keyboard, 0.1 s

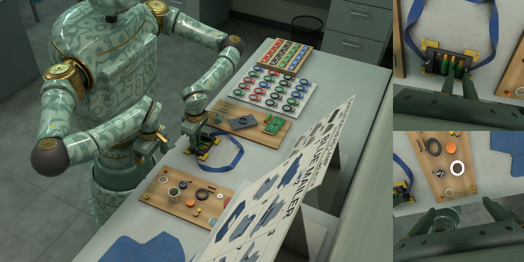R -151 920 850, -1 100 0, -48 0 -87, 110. L -21 1009 1030, 0 100 0, -50 0 -87, 20. Base. Camera 1049, -1 68 73, 100 2 0

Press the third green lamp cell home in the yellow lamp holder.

L> x20
